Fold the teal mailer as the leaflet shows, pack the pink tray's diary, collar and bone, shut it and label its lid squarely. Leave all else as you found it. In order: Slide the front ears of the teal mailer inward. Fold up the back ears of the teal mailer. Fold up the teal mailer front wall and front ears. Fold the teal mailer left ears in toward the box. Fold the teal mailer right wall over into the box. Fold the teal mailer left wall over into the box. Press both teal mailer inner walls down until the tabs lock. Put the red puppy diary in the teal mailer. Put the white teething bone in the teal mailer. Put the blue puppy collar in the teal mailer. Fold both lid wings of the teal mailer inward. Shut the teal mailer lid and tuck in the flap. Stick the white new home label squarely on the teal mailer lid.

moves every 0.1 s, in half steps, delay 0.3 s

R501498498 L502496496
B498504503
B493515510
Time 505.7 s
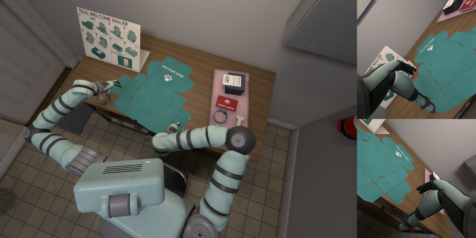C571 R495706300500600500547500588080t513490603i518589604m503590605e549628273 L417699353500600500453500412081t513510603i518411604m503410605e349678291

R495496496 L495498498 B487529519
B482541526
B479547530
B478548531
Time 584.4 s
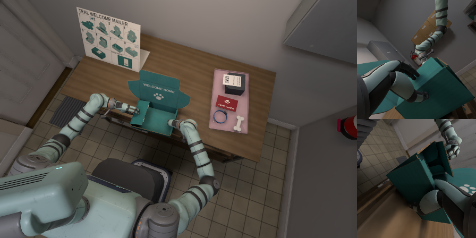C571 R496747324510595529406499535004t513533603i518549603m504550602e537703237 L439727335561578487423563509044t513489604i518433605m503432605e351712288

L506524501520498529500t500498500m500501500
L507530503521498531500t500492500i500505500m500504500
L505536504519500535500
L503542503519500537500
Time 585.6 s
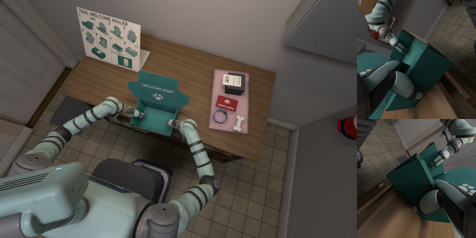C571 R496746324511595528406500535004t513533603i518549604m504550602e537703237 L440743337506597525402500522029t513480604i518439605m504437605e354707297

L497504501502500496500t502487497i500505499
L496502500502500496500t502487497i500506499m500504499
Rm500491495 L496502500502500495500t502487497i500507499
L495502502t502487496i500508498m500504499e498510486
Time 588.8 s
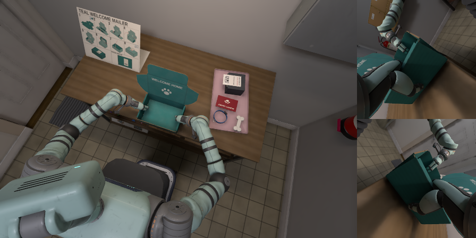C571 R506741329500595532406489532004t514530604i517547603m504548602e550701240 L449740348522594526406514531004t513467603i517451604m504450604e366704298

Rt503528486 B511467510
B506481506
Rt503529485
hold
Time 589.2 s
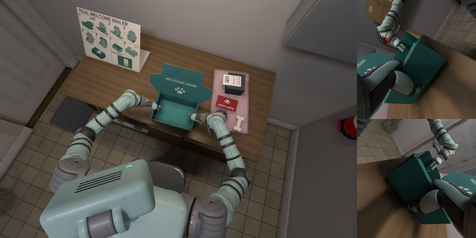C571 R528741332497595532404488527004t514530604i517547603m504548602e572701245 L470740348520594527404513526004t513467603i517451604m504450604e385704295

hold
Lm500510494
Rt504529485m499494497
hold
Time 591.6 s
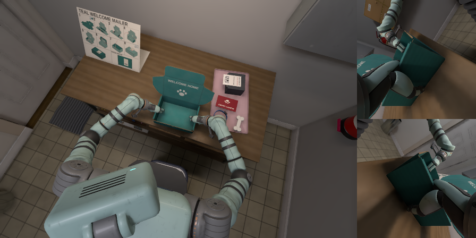C571 R528746330494595532405485527011t513525605i518549603m504549601e575704244 L472746345520595525404513526011t511472603i517450604m504449604e391707292

Rt502501500m500498500
hold
R501518503t501498500i500503501m500503501 L496520505t502498499i500498500m500499500
R502504501t500497500i500505501m500505502 L496508505t503498499m500498500
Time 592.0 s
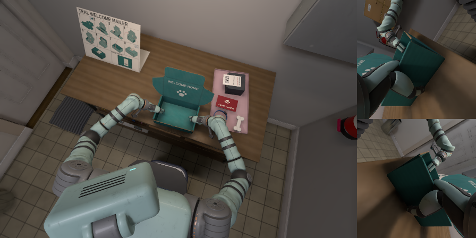C571 R528746330494595532405485526013t514524604i518550603m504550601e574704244 L472747345520595525404513526013t512473603i517448604m505448604e391707292

R504488502t500496500i500507502m500507503 L496492505t503500499
R504468502505500502500t499496500i500507501m500507502 L497470503502500496500t502505500i500495501m499495501
R503446499504502502500t498498500m499505502 L497448501502498496500t501507501m499495501
R500430496502504501500t498497500i500506500m499505501 L498432495502494496500t499509501i501493501m499493501
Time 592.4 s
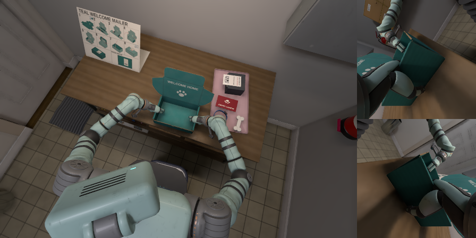C571 R528746330494595532405485526018t515522604i518552604m504553603e575704244 L472746346520595525404513526013t513473603i517447604m505447604e391707292

R498426495502508501500t499499500i500503500 L499426493501492498500t498506501i501496501m499496501
R498426495500510500500t500496500i500505500m500505500 L497424497498492499500t498506501i501494501m500495501
R503430497497510501500t500497500 L496430500498490499500e490478517
R515452491490516502500 L485450500493480497500i500497500m500497500e483490499
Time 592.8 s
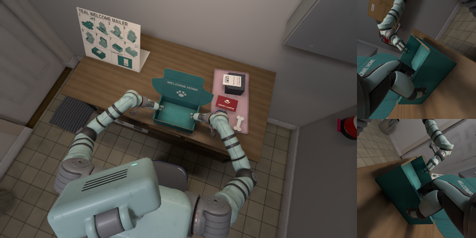C571 R529734331495594533405485528028t513518604i518560605m503559605e579700244 L472735346520594527404514523026t514480604i517441605m504441605e388704294

R523474482485526504500 L469468497488472492500
R529484478485530504500 L461476494485468489500
R530486476483530503500 L459478493485468489500
R530484476482530505500e518486484 L460478495486468492500
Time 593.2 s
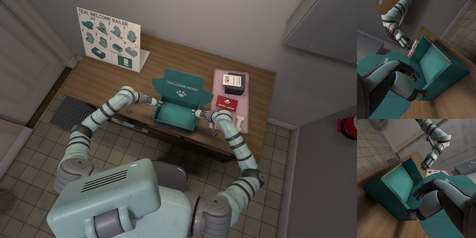C571 R531722329498596529410486540035t513516604i518563605m503563605e584694244 L469722346518595525402516510035t513484605i518437606m504437605e384699297

R531486479482530505500e515486485 L462480496484468491500
R531488479482530505500 L462480496484466491500
R531484479482530505500 L460478495486466492500
R532484477481530503500 L460478495486468492500
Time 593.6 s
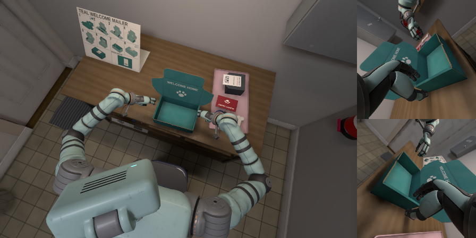C571 R538719324499599517422489562035t513515604i518563605m503564605e589690240 L460718345520596519404523484036t513485605i518437605m503436605e375699291

R529486478483528503500 L463480494487470490500
R516492488490516502500 L477488497492482494500
R504496495 L492496499498494499500
hold
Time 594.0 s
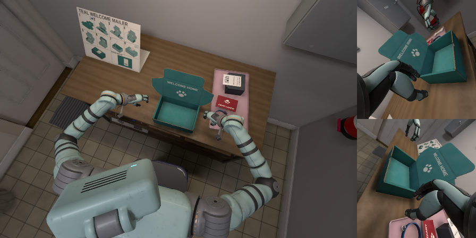C571 R545717319499600504439496579035t513515604i518563605m503564605e593685236 L452713344522597514413526458036t513485605i518437605m503436605e368697286

R500498500500500500500
hold
Rt500494501i500508500m500503500
Rt500479500i500523497m500516499
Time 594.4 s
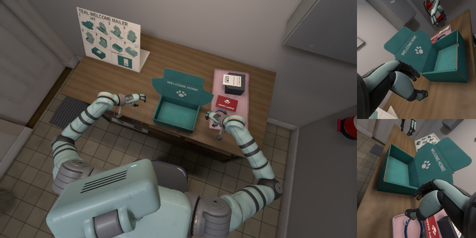C571 R547716318498600501442498582035t513515604i518563605m503564605e595683235 L450713344523596513416527452036t513485605i518437605m503436605e366697284

Rt500464493i500534492m500530495
Rt500461486i500537486m500537490
Rt500472485i500526488m500532488
Ri500515491
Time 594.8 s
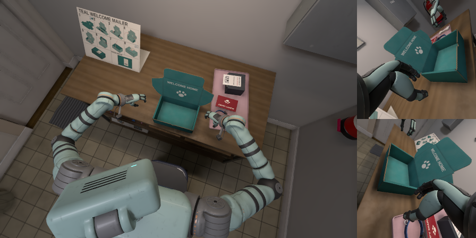C571 R546716318498600501442498582058t513504605i518577604m503572605e595683235 L450713344523596513416527452036t513485605i518437605m503436605e366697284

Rm500510493
Rt500497497
R504498502500504500500t500501502i500496503m500496503
R520500520500516500500t500509507i500490508m500490508
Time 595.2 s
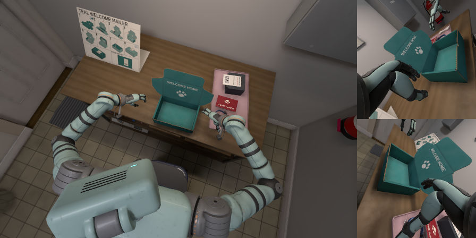C571 R547716318498600501442498582080t513471591i518609591m503608593e595683235 L450713344523596513416527452036t513485605i518437605m503436605e366697284

R537502540500528500500t500512509i500487509m500489509
R543504550500534500500t500508506i500497502m500497502
R544504553500536500500t500504501i500497501m500499499
R544504553501536498500t500494495i500498501m500497501
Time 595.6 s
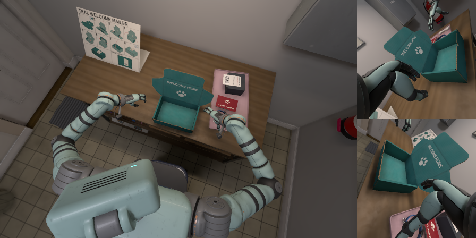C571 R550716321498600501449498586080t513474594i518604595m503604596e595683236 L450713344523596513416527452036t513485605i518437605m503436605e366697284

R545504551499536497500t500498498i500496503m500496503
R543504550499536497500t500498499
R543504550501534498500t500501501
R545504551501534498500t500504503
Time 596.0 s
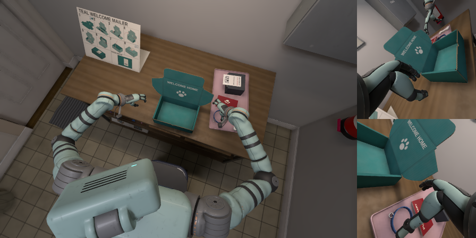C571 R559718333498600500474499596080t513477595i518599598m503600598e592683242 L450713344523596513416526452036t513485605i518437605m503436605e366697284

R545504551501536498500
R545504551501536498500t500507504i500495502m500497501
R544504553501536498500t500515505i500489504m500494502
R542514549501534498500t500501500i500501499m500501500
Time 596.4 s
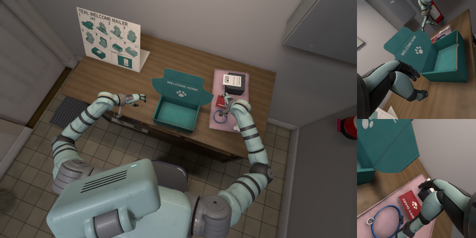C571 R569720345499600500500500600080t513479597i518597600m503598601e589683249 L450713344523596513416526452036t513485605i518437605m503436605e366697284

R538528543501532498500i500504498
R525546528501520498500
R509558510502508496500i500503499
R501540498
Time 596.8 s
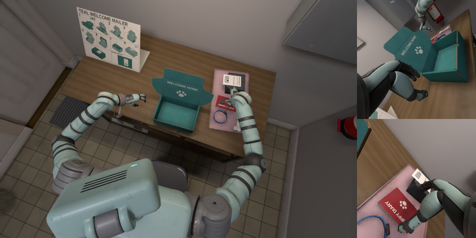C571 R579723356499600499526501597080t513487601i518592601m503595602e583683259 L450713344523596513416526452036t513485605i518437605m503436605e366697284

Rt500499500
hold
hold
hold
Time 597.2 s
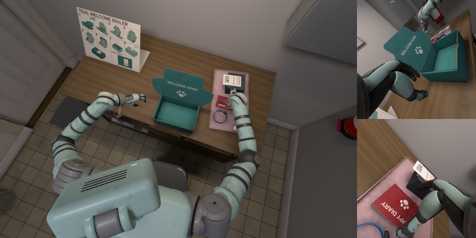C571 R581732359500600500532500595080t513482599i518597600m503598601e578685263 L450713344523596513416526452036t513485605i518437605m503436605e366697284

hold
hold
R502496495
hold
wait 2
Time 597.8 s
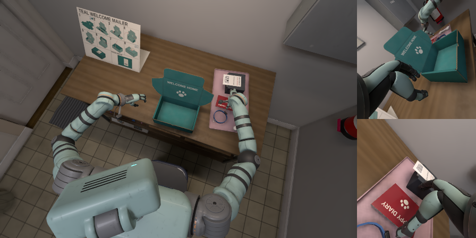C571 R581732359500600500532500595080t513482599i518597600m503598601e578686262 L450713344523596513416527452036t513485605i518437605m503436605e366697284

R499520497t500502501i500499501m500499501
R499542497t500507503i500496502m500497501
R501546498t500502501i500498501m500498501
R501540498t500507503i500495502m500496501
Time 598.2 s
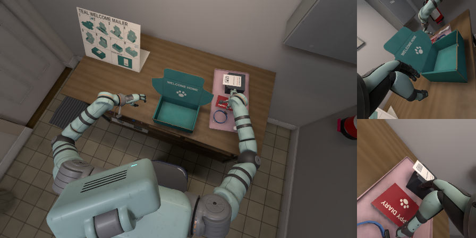C571 R582733359500600500532500595080t513482599i518597600m503598601e579686262 L450713344523596513416527452036t513485605i518437605m503436605e366697284

R499532497t500498499i500499500m500499500
R499524497t500504501i500496502m500498501
R500512496t500497498i500502499m500501500
Rt500497499
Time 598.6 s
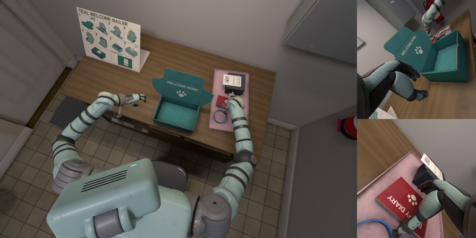C571 R582743358500600500532500595080t513487601i518593601m503595602e576689263 L450713344523596513416526452036t513485605i518437605m503436605e366697284

R499500497t500499500i500500501m500498501
R499500497t500506504i500493504m500492503
Rt500511504i500488504m500488503
Rt500511504i500486503m500489502
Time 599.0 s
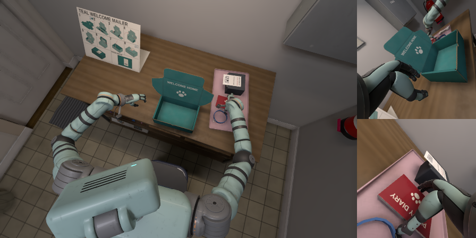C571 R582746358500600500532500595080t513484600i518594601m503595602e575690263 L450713344523596513416527452036t513485605i518437605m503436605e366697284

Rt500511502i500490501
Rt500499500i500498501m500499500
Rt500507502i500494502m500497501
Rt500518504i500485501m500490500
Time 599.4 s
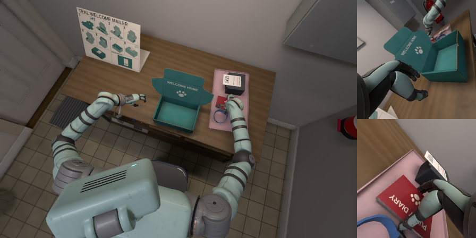C571 R581746358500600500532500595080t512490603i518584605m503584605e574690263 L450713344523596513416527452036t513485605i518437605m503436605e366697284

Rt501521504i500483501m500489500
hold
Rt501521504
hold
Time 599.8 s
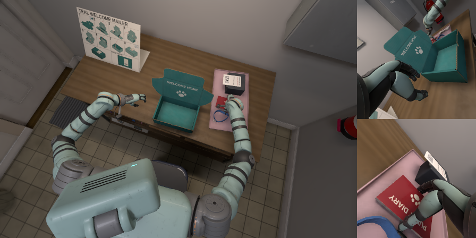C571 R581746358500600500532500595080t512490603i518582605m503583605e574690263 L450713344523596513416527452036t513485605i518437605m503436605e366697284

hold
R500472496
R499444493
R494422484
R489412471
